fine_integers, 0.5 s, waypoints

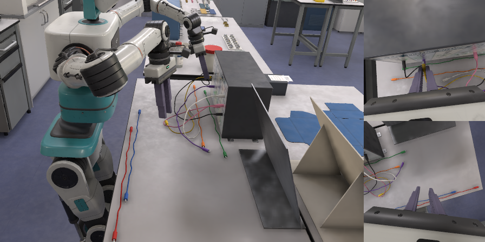R 331 -239 1072, 13 -6 -99, -42 -91 0, 30. L 519 273 1002, 32 0 -95, 1 -100 0, 11. Base. Camera 323 -1235 1593, 6 87 -48, 100 -3 5
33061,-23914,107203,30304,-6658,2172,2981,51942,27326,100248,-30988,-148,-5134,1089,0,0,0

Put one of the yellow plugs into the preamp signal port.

33059,-23930,107186,30305,-6664,2159,2981,52237,27302,99810,-30977,-81,-5203,0,-4,-5,0
